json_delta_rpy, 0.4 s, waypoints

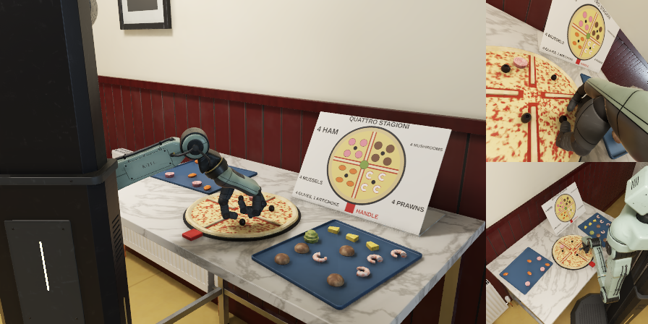R 172 -379 888, 0 0 -100, 19 -98 0, 14, tips 22 33 129, 23 79 131, 8 52 88, -13 48 78. Base. Camera -917 -423 1390, 96 4 -29, 3 -100 -1

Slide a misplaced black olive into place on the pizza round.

{"arm": {"position": {"x": 22.7, "y": 18.0, "z": 17.7}, "rotation": {"roll": 0.1, "pitch": 0.0, "yaw": 13.1}, "thumb": {"thumb_x": -0.3, "thumb_y": -1.5, "thumb_z": 0.1}, "index": {"index_x": -0.1, "index_y": 1.5, "index_z": 0.0}, "middle": {"middle_x": 0.0, "middle_y": 0.2, "middle_z": 0.4}, "ring": {"ring_x": 0.0, "ring_y": 0.0, "ring_z": 0.2}}, "base": {"forward": 0.7, "left": 0.0, "turn_left": 0.0}}
